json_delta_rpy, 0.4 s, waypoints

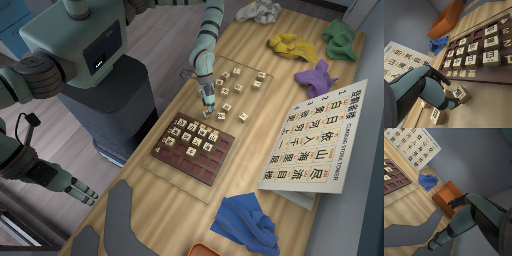R 419 -425 1084, 0 0 -100, 100 -1 0, 81, tips 13 -10 103, 18 89 104, 3 90 105. L 518 64 828, 0 0 -100, -77 64 0, 22, tips 12 -15 104, 13 -63 105, 5 -36 62. Base. Camera 710 -408 1580, -24 42 -87, 88 48 -1

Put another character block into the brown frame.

{"right": {"position": {"x": 0.0, "y": -0.1, "z": 0.0}, "rotation": {"roll": -0.1, "pitch": 0.0, "yaw": 0.0}, "thumb": {"thumb_x": -0.1, "thumb_y": 0.1, "thumb_z": 0.0}, "index": {"index_x": 0.0, "index_y": -0.2, "index_z": 0.1}, "middle": {"middle_x": 0.0, "middle_y": -0.1, "middle_z": 0.1}}, "left": {"position": {"x": 0.3, "y": -0.3, "z": -30.7}, "grip": 0.28, "thumb": {"thumb_x": 0.1, "thumb_y": -0.3, "thumb_z": 0.0}, "index": {"index_x": 0.0, "index_y": 0.4, "index_z": 0.0}, "middle": {"middle_x": 0.0, "middle_y": -0.2, "middle_z": -0.7}}, "base": {"forward": 0.1, "left": -0.1, "turn_left": 0.0}}
